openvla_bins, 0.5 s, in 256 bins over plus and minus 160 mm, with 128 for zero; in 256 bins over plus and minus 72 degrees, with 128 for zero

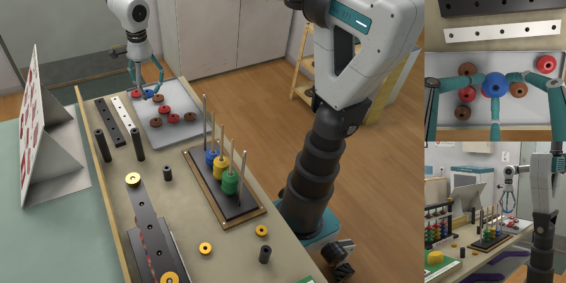R -227 -170 1099, 0 70 72, 9 -71 70, 39, tips 0 -25 199, 22 13 199, -24 14 199. Base. Camera 765, 0 -70 -71

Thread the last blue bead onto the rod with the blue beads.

179 131 50 128 128 128 36 128 128 128 128 128 128 128 128 128 128 128 128
